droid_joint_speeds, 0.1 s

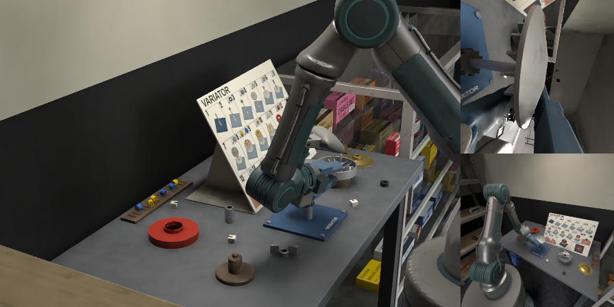R joints -37 33 128 -58 90 -95, 393 11 131, 12 -98 -17, -17 -19 97, 14. Torso joints 92. Base. Camera -420 1112 719, 67 -64 -38, -70 -72 -1

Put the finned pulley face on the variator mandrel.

[0.00, 0.19, -0.01, 0.00, -0.09, 0.15, 1.00, 0.000, 0.000, 0.000, 0.00]
